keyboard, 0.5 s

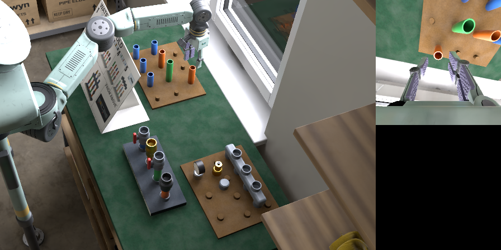R 152 1549 1507, 0 100 0, -60 0 80, 47. Base. Camera 2431, 7 79 61, 100 -8 0

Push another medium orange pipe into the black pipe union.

> f42 q1
